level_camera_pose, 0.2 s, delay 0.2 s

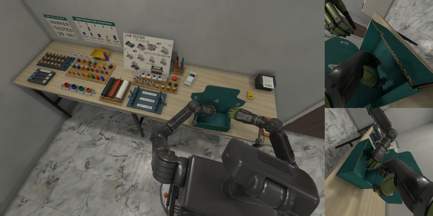R 445 848 412, -3 83 56, -94 -21 27, 37, tips 15 21 124, 21 73 125, 4 73 125, -12 74 122, -27 76 109. L 308 958 488, 14 91 38, -97 6 22, 46, tips 15 -17 125, 21 -77 126, 4 -78 126, -12 -78 122, -27 -80 109. Base. Camera 1783, -2 87 49, 100 2 0
R611712353497583556406479527037t500500500i500500500m500500500r500500500l500500500 L577739372514591538403506522046t500500500i500500500m500500500r500500500l500500500 B500500500

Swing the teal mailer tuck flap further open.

R614704359476584548417456535037 L577740374514591538403506522046
